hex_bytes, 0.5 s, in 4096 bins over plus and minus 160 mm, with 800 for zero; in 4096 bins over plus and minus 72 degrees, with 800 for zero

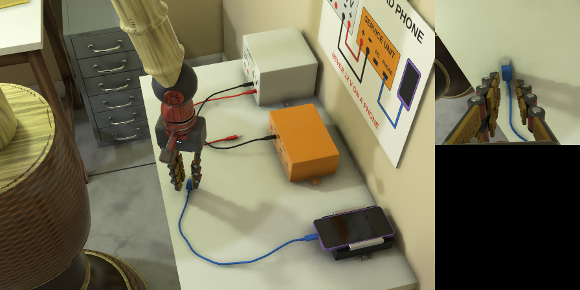R -96 879 694, 0 100 0, 98 0 -22, 23. Camera 921, -3 74 67, 100 3 0

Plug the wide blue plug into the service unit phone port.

7FA7FE8E68027FF7CFCDB
